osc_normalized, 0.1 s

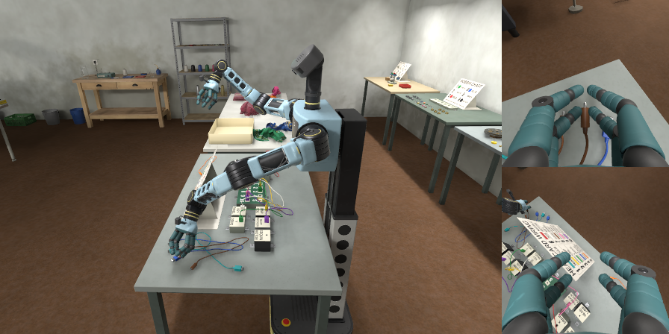R 571 -363 503, 40 40 -82, 71 -71 0, 40, tips 19 -28 131, 19 28 131, -19 28 131, -19 -28 131. L 590 313 81, 29 64 -71, 91 -41 0, 3, tips 19 10 131, 19 -10 131, -19 -13 132, -19 12 132. Base. Camera 251 1238 888, 4 -90 -43, -100 -4 -2

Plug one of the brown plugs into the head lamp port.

[0.000, 0.002, 0.000, 0.000, 0.000, 0.000, 0.28, 0.000, 0.000, 0.000, 0.000, 0.000, 0.000, 0.000, 0.000, 0.000, 0.000, 0.000, 0.000, -0.069, -0.033, 0.096, 0.000, -0.002, 0.120, 0.93, 0.000, 0.000, 0.000, 0.000, 0.000, 0.000, 0.000, 0.007, -0.004, 0.000, 0.000, 0.000, 0.000, 0.000, 0.000]
